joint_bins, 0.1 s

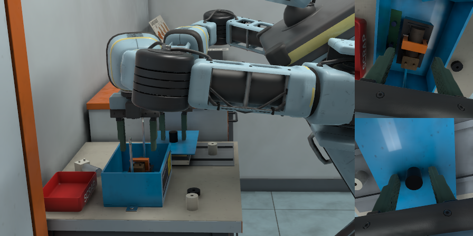R joints 134 47 -107 121 -86 79 -18, 442 -197 856, 1 1 -100, 100 0 1, 46. L joints 131 18 -94 95 99 -88 -13, 499 35 908, 0 -1 -100, -100 -1 0, 60. Torso joints 341. Base. Camera 291 1144 1290, 10 -96 -27, -100 -9 -4

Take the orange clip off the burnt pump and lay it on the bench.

128 128 128 128 128 128 128 107 125 126 126 127 125 131 129 139 128 128 128 128
